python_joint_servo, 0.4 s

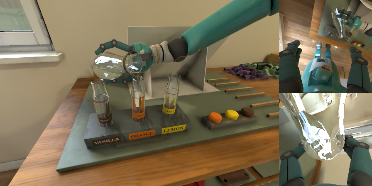R joints 78 63 -99 86 -146 -40 -123, 539 -101 173, 28 95 -16, 26 9 96, 70, tips 0 -47 145, 12 39 146, -12 41 147. L joints 121 32 -67 71 -69 107 -19, 440 -22 428, 1 0 -100, 0 -100 0, 126, tips 0 75 145, 12 -74 147, -12 -74 147. Torso joints 481. Base. Head -27 31. Camera 189 -41 278, 76 -39 -52, -45 -89 0
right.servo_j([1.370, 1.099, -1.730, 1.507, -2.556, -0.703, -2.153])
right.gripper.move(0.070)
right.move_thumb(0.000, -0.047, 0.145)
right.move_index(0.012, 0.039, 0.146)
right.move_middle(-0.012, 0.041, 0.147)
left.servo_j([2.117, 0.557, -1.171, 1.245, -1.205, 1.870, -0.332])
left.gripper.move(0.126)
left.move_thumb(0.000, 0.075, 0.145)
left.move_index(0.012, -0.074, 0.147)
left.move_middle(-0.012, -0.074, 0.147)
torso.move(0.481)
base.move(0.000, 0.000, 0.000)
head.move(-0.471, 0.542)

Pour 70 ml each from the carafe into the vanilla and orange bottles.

right.servo_j([1.348, 1.105, -1.702, 1.514, -2.548, -0.710, -2.197])
right.gripper.move(0.055)
right.move_thumb(0.000, -0.015, 0.139)
right.move_index(0.012, 0.016, 0.142)
right.move_middle(-0.012, 0.016, 0.142)
left.servo_j([2.116, 0.557, -1.171, 1.247, -1.205, 1.870, -0.332])
